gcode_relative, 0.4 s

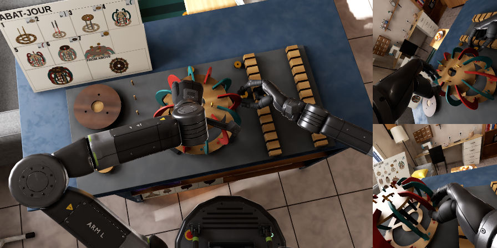R 511 20 119, -4 83 -56, 99 9 5, 23, tips 15 28 124, 24 66 126, 6 66 125, -10 40 65, -21 39 58. L 439 194 267, 4 19 -98, -99 15 -1, 20, tips 15 -29 125, 23 -64 126, 6 -64 125, -10 -40 66, -22 -39 59. Base. Camera 138 191 1165, 27 1 -96, 0 -100 -1

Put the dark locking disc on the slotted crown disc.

T1 G91 G1 X37.9 Y2.8 Z23.0 A-4.5 B0.4 C-2.4 S23.6
T1 M100 (ring) 0.1 -0.1 1.4
T1 M100 (little) -0.5 -0.7 1.0
T2 G91 G1 X-35.1 Y65.7 Z-56.6 A-13.1 B1.4 C4.6 S19.7
